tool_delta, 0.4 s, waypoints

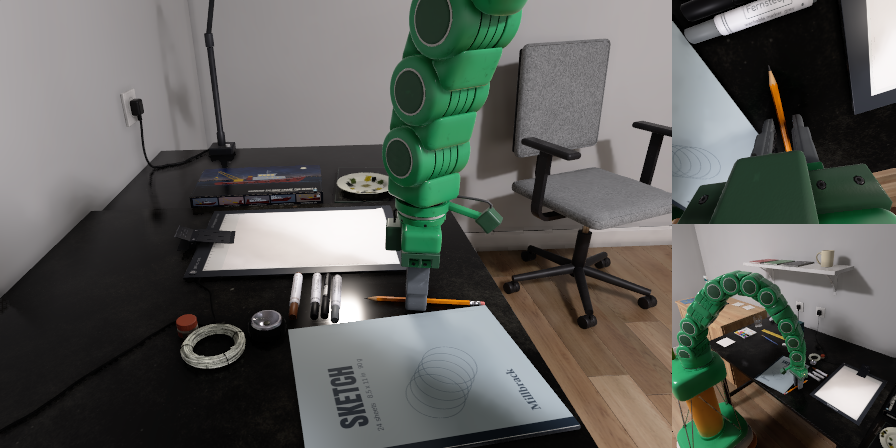R 107 393 592, -1 100 1, 13 0 99, 23. Camera 406, -1 43 91, 100 2 0

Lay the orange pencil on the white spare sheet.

R500500497500500500477
